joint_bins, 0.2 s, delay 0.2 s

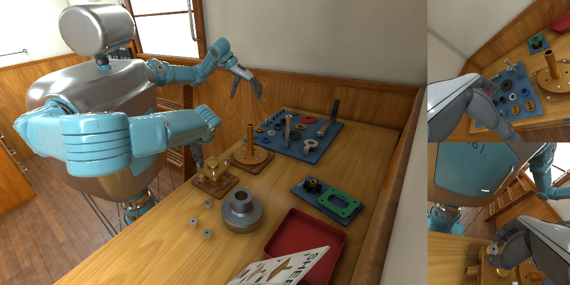R joints 113 24 -113 108 -48 48 117, 355 -7 945, 0 -1 -100, -57 82 -1, 28, tips 15 25 124, 24 68 125, 6 69 126. L joints 36 67 -1 130 64 -96 37, 441 356 1041, 0 0 -100, -100 0 0, 96, tips 15 12 123, 21 -106 124, 4 -106 125. Torso joints 277. Base. Camera 630 -548 1397, -31 78 -54, 95 31 -9

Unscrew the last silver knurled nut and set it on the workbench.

128 128 128 128 128 128 128 47 128 125 128 128 126 128 128 125 128 128 128 128 128 128 128 128 255 128 128 128 128 128 128 128 128 128 128 128 128 128
